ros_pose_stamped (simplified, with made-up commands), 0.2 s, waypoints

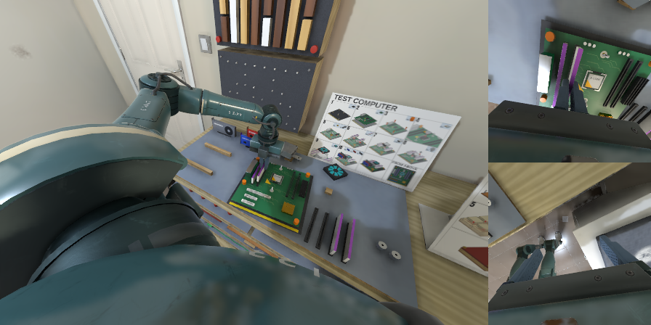R 362 -380 216, 0 0 -100, 0 -100 0, 110. L 454 327 89, 0 0 -100, 36 -93 0, 6. Base. Head 46 44. Camera 86 59 545, 50 51 -70, 72 -69 0
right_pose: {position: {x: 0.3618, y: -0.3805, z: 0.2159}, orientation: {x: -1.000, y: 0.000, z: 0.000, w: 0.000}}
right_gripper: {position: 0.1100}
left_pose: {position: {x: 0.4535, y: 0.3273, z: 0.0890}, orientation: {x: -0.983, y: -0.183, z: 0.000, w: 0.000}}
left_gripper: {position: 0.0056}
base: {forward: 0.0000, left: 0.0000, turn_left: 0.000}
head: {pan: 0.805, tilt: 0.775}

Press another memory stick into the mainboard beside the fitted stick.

left_pose: {position: {x: 0.4535, y: 0.3273, z: 0.0810}, orientation: {x: -0.983, y: -0.183, z: 0.000, w: 0.000}}
left_gripper: {position: 0.0000}
head: {pan: 0.802, tilt: 0.775}
